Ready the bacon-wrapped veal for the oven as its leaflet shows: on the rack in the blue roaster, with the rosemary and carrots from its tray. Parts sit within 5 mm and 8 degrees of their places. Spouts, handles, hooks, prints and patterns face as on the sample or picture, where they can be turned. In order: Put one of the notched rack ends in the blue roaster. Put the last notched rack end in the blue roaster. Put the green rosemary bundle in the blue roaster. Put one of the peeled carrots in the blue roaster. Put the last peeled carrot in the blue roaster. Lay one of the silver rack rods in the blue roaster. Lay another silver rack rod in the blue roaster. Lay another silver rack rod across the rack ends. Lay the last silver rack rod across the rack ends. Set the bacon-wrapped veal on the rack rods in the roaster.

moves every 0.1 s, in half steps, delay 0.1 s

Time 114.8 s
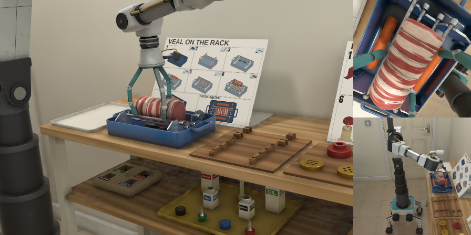C517 R478595590502600499439500421117t500435699i555533699m444533699e522496515

R498474499
R497452501
R497428501
R497404501
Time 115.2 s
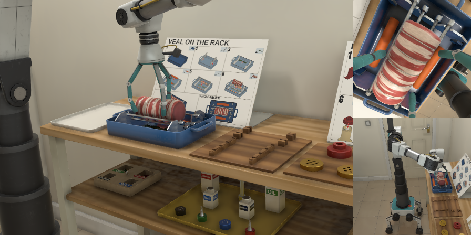C517 R478591590502600499439500421116t500436699i555533699m444533699e522494515

R498386499
R496382498
R496388498e503436490
R496406500
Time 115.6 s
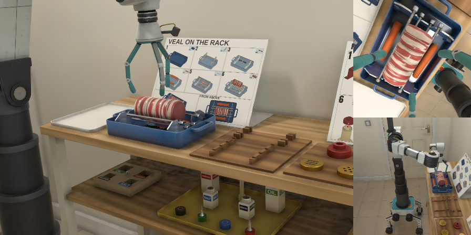C517 R478574590502600500439501421116t500436699i555532699m444533699e523486513

R497428501
R497452501
hold
hold
